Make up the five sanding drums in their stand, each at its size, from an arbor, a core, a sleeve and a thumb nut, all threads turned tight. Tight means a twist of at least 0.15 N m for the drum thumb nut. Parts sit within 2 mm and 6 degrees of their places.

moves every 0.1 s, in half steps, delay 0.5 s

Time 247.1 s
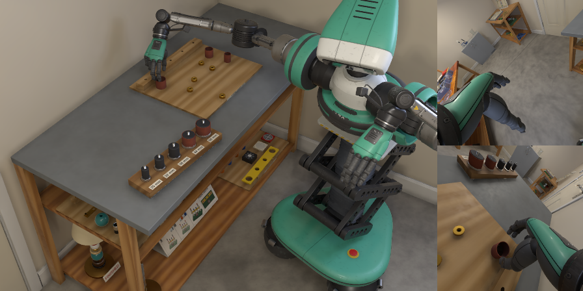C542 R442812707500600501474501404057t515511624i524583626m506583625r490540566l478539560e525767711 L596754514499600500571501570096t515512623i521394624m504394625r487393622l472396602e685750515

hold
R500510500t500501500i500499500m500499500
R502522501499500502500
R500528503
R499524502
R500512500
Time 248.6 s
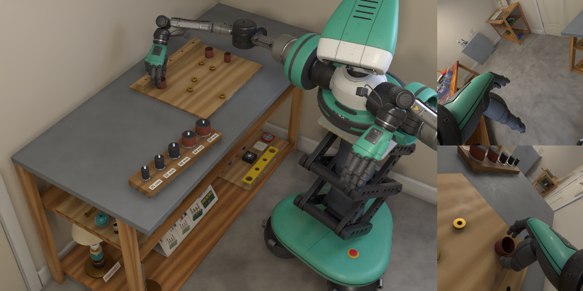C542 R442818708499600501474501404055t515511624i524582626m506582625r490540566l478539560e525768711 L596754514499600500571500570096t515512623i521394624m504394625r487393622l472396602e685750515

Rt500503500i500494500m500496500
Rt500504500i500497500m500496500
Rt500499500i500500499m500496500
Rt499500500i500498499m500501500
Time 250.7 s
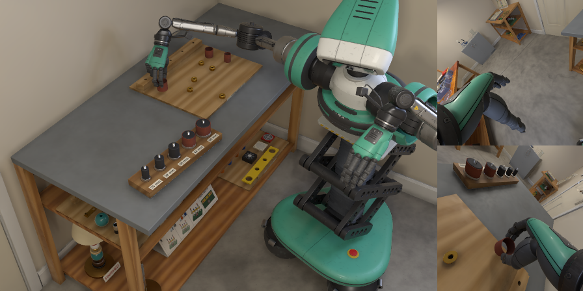C542 R446809689499600501475501403036t515520624i524570625m506571625r490540558l479540553e531773715 L596754514499600500571500570096t515512623i521394624m504394625r487393622l472396602e685750515

R501498496
R505494474r500501499
R511490446
R515486419500498500500
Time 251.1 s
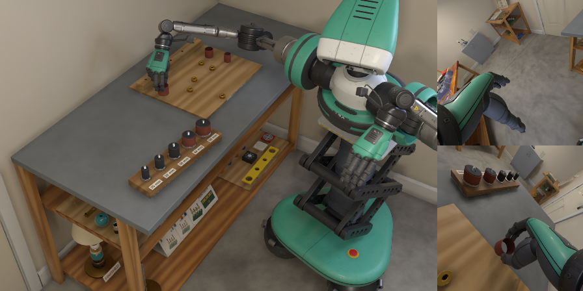C542 R447808682499600501475501403036t515520624i524570625m506571625r490541557l478541551e531774716 L596754514500600500571500570096t515512623i521394624m504394625r487393622l472396602e685750515

R520482403
R523480395
R522480394497498500500
R520482396497496500500
R520480396
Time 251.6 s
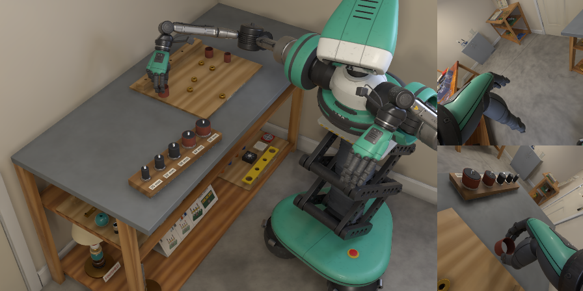C542 R448807676499600501475501403036t515520624i524570625m506571625r490542556l478542551e531774716 L596754514500600500571500570096t515512623i521394624m504394625r487393622l472396602e685750515

R522480394500498500500
R522480394500498500500
R522480394
R522480397497498500500
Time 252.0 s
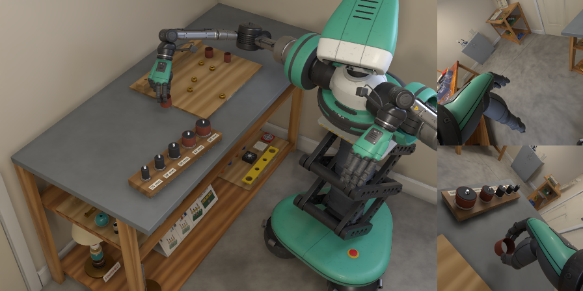C542 R453804656499600501477501403036t515520624i524570625m506571625r490543556l478542551e529772714 L596754514500600500571500570096t515512623i521394624m504394625r487393622l472396602e685750515

R522480397497496500500e467454458
R521482398e466454452
R518482402e468462449
R519484412499498502500
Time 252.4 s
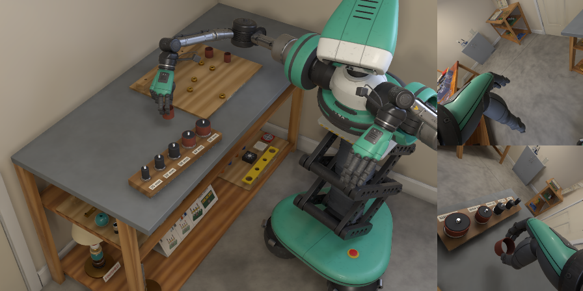C542 R457800634500600502479501402036t515520624i524570625m506571625r490543556l478542551e523765710 L596754514500600500571501570096t515512623i521394624m504394625r487393622l472396602e685750515

R514504438
R506518462
R502520484
hold
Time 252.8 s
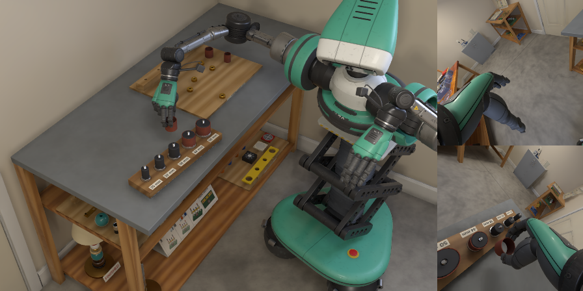C542 R462797612500600501481501402036t515520624i524570625m506571625r490543556l478542551e517755701 L596754514500600500571500570096t515512623i521394624m504394625r487393622l472396602e685750515

hold
hold
R500498500
hold
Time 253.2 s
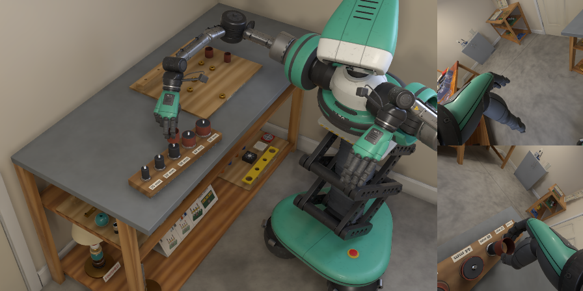C542 R465797598499600501482501402036t515520624i524570625m506571625r490543556l478542551e513750693 L596754514499600500571500570096t515512623i521394624m504394625r487393622l472396602e685750515

hold
hold
R500504500
R500510500
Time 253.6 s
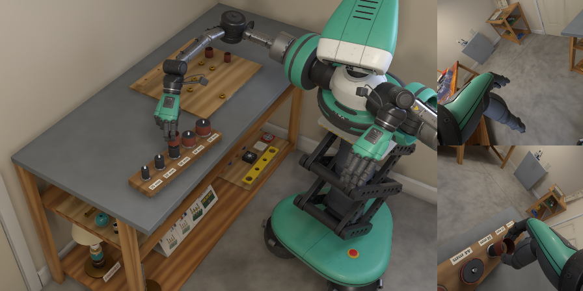C542 R465798598499600501482500402036t515520624i524570625m506571625r490543556l478542551e513750692 L596754514499600500571500570096t515512623i521394624m504394625r487393622l472396602e685750515

R500514497
R500514497
R501516498t502512498
R502518501
R502522501
R500528500
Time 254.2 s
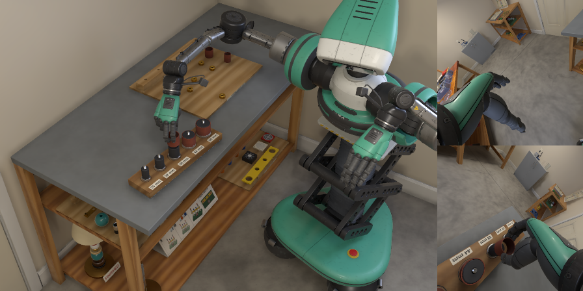C542 R465800597499600501482500402036t515520624i524570625m506571625r490543556l478542551e512750692 L596754514499600500571500570096t515512623i521394624m504394625r487393622l472396602e685750515

R502536501
R502538501
R502530501
R501518498
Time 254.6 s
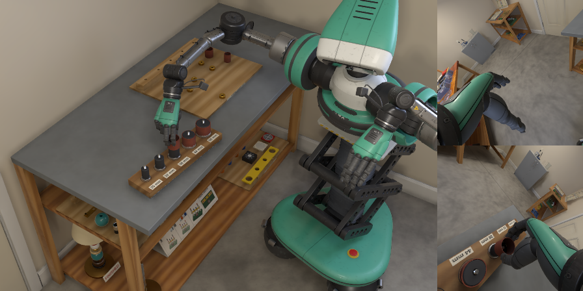C542 R465803597499600501482500402036t515519624i524570625m506571625r490543556l478542551e512751692 L596754514499600500571500570096t515512623i521394624m504394625r487393622l472396602e685750515

R501508498
hold
hold
hold
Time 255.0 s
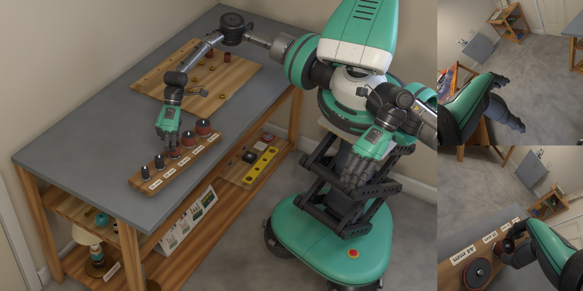C542 R465810597499600501482500402036t515519624i524570625m506571625r490543556l478542551e512752692 L596754514499600500571500570096t515512623i521394624m504394625r487393622l472396602e685750515

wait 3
Rt501506499i500496499m500498499
R500498500t500501500i500499500m500499500
Rt500499500i500501500m500501500
Rt500499500i500502500m500502500
R502498501t500498500i500503500m500503500
R502492501t500497500i500503500m500503500
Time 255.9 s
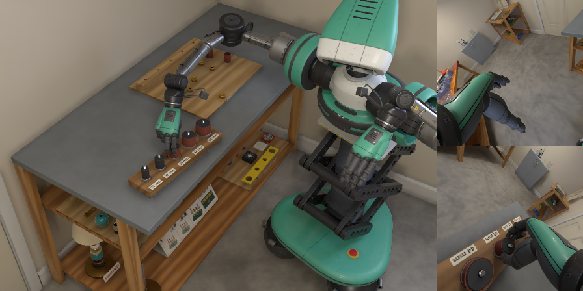C542 R465812597499600501482500402036t515519624i524570625m506571625r490543556l478542551e512752692 L596754514499600500571500570096t515512623i521394624m504394625r487393622l472396602e685750515

R500472503t500494500i500508500m500507500r500500503l500498503
R502452511500502500500t500497500r500499504l500499503
R507450545500508500500r500498507l501497504
R513462580500512500500m500502500r500499504l501499505
R517482605500516500500r500500504l500500503
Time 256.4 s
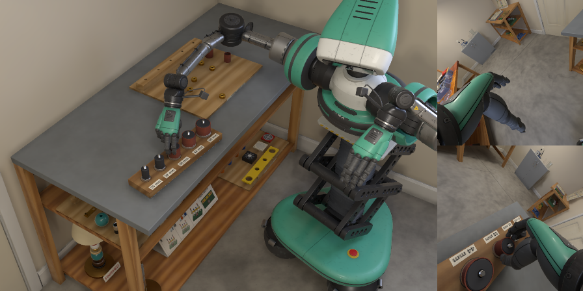C542 R465812597499600500482500402040t515517624i524572625m506573625r490543556l478542551e512752692 L596754514499600500571500570096t515512623i521394624m504394625r487393622l472396602e685750515

R517496615500518500500r500500502l500500503
R517506618501518498500r500500502
R518506616501518498500r500500502e570582557
R518506616501520498500r500500502l501500501e573574547
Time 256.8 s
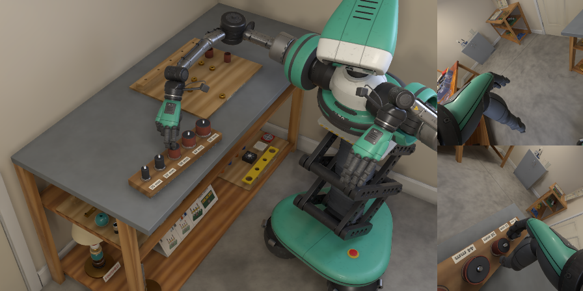C542 R465804601499600500479500402051t515513624i524580625m506579625r490541560l478540554e514753696 L596754513499600500571500570096t515512623i521394624m504394625r487393622l472396602e685750515

R519506619502520497500l501500501e576568539
R518508620502518497500r500499501e575560531
R516506619501518498500l500500501e574550525
R517508618503518500500e572542521
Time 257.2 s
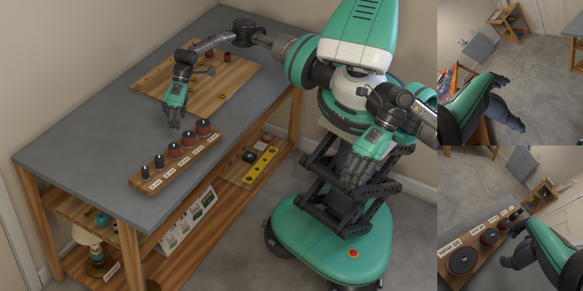C542 R468802623498600500468499405052t515513624i524580625m506580625r490541564l478539558e526769712 L596754514499600500571500570096t515512623i521394624m504394625r487393622l472396602e685750515

R517506618503518500500
R519506619503518500500
R518504620501520498500
R516504619501520498500
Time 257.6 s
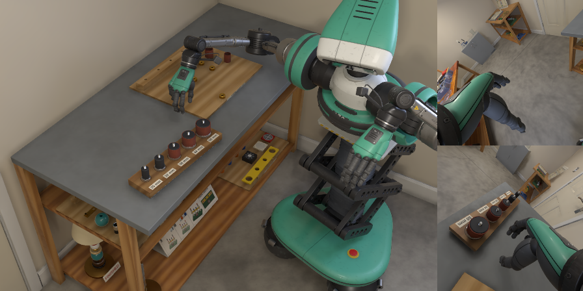C542 R472803647499600500455499411052t515513624i524580625m506580625r490541566l479539559e541783720 L596754514499600500571501570096t515512623i521394624m504394625r487393622l472396602e685750515

R516506619501518498500
R517506618501518498500
R519506619501518498500e541502505
R519504619503520500500
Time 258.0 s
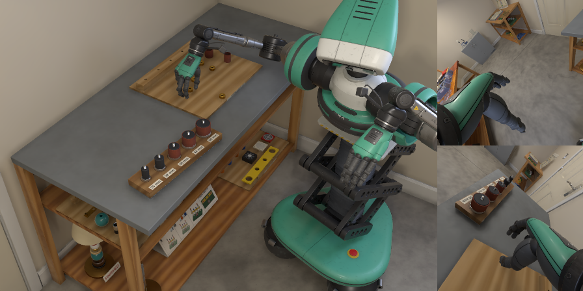C542 R475804671499600501444500417052t515513624i524580625m506580625r490540566l479539560e556792723 L596754514499600500571500570096t515512623i521394624m504394625r487393622l472396602e685750515

R517504618503520500500
R517506615503518500500
R517506615501518498500
R517504618500520500500
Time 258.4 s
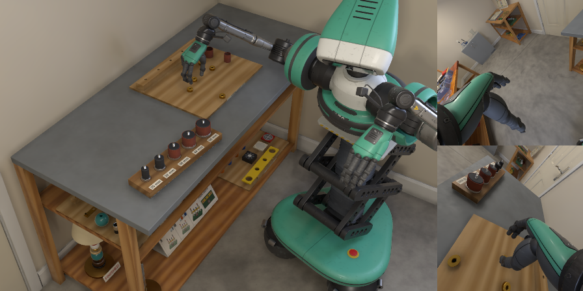C542 R479805695500600500433500426052t515513624i524580625m506580625r490540566l479539560e566796724 L596754514499600500571500570096t515512623i521394624m504394625r487393622l472396602e685750515

R517504618502520501500
R518506616503518500500
R517506615503518500500
R516504612501518498500
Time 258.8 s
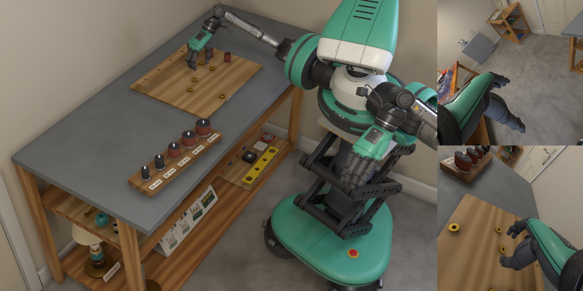C542 R482806719500600501423501436052t515513624i524580625m506580625r490540566l479539560e572796725 L596754514499600500571500570096t515512623i521394624m504394625r487393622l472396602e685750515

R514506605503518500500
R511518576503512500500
R505528544503506500500
R501522518
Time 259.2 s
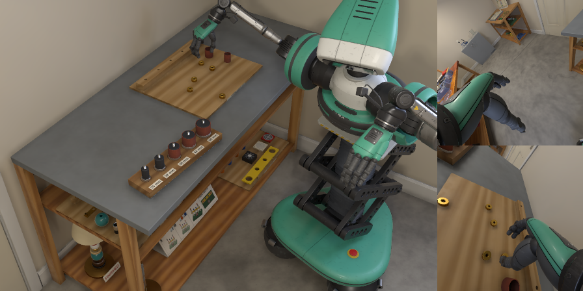C542 R485807743500600501415500447052t515513624i524580625m506580625r490540566l479539560e573793726 L596754514499600500571500570096t515512623i521394624m504394625r487393622l472396602e685750515

R499508504502502501500
hold
hold
R500500500
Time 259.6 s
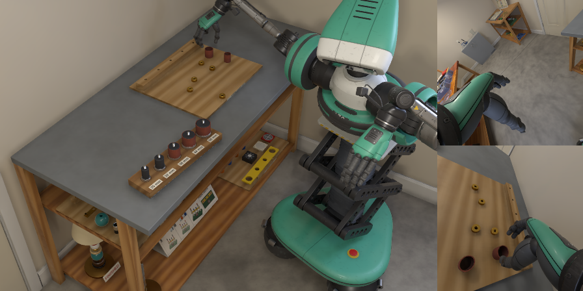C542 R488809764500600501410501457052t515513624i524580625m506580625r490540566l479539560e570788728 L596754514499600500571501570096t515512623i521394624m504394625r487393622l472396602e685750515

hold
hold
hold
R500516500t500503500i500499500m500499500
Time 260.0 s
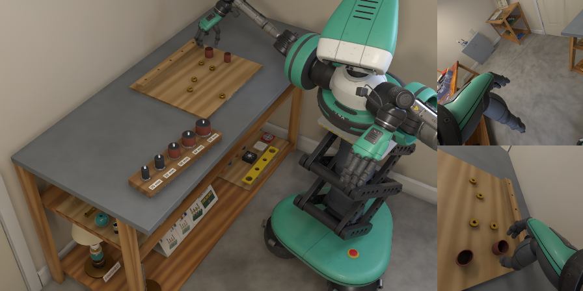C542 R489812766500600502409501458052t515513624i524580625m506580625r490540566l479539560e570789728 L596754514499600500571500570096t515512623i521394624m504394625r487393622l472396602e685750515

R501532498t500507500i499496500m500497500r500500498l500500498
R501540498t500502500i500499500m500499500r500500499l501500500
R500534500t500499500i500499500r500500501
R500520500i500501500r500500501l500500501
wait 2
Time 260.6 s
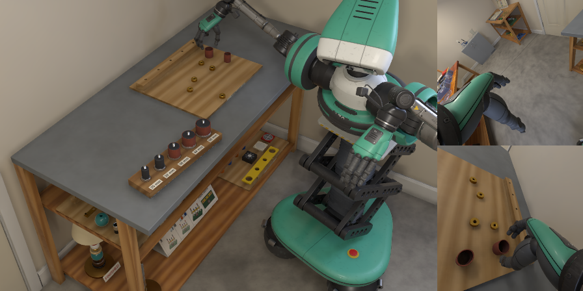C542 R489814766500600502409501458050t515514624i524580625m506580625r490540566l479539560e570789727 L596754514499600500571501570096t515512623i521394624m504394625r487393622l472396602e685750515

hold
Rt500505500i500495500m500495500
hold
R503500500t500505500i500495500m500495500
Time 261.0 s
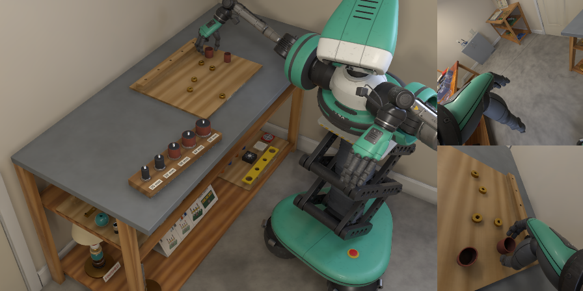C542 R489820766500600502409501458048t515515624i524579625m506579625r490540566l479539560e571792726 L596754514499600500571500570096t515512623i521394624m504394625r487393622l472396602e685750515

Rt500505500i500495500m500495500
Rt500504500i500495500m500495500
Rt500504500i500495500m500495500
Rt500504500i500495500m500495500
Rt500501500i500499500m500499500
Rt500506499i500498499m500499499r500500499l500500499
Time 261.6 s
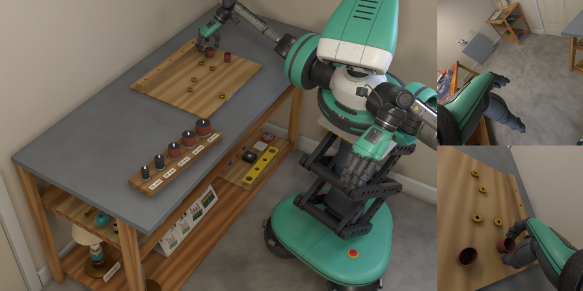C542 R489820766500600502409501458040t515519625i524574625m506574625r490540566l478539560e571792726 L596754514499600500571500570096t515512623i521394624m504394625r487393622l472396602e685750515

Rt500511498i500497499m500497499r500500497l501500497
Rt501513497i499495498m500495498
Rr500500497
Ri499493498m500493498r500500497l501500498
Ri499493499l500500498
